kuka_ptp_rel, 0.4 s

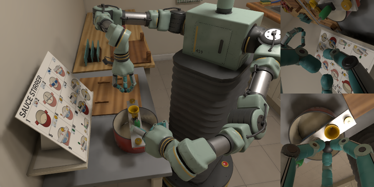R joints 102 45 -95 114 -116 109 51, 446 -203 245, -1 0 -100, -96 29 1, 12, tips 0 -13 146, 12 7 145, -14 8 146. L joints 67 13 -33 49 145 -126 -47, 588 33 256, -28 -84 -47, 39 35 -85, 10, tips 0 0 147, 16 -10 108, -16 -10 108. Torso joints 404. Base. Camera 926 350 788, -57 -54 -62, -67 74 -3

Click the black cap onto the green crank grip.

R: PTP_REL {A1 -1.46, A2 -14.81, A3 0.83, A4 -13.54, A5 -0.03, A6 -0.04, A7 2.61}
R: GRIP(0.0)
R: SET_index({index_x 0.8, index_y 1.1, index_z 1.0})
L: PTP_REL {A1 -0.05, A2 0.05, A3 0.00, A4 0.21, A5 0.01, A6 0.05, A7 0.10}
L: GRIP(9.9)
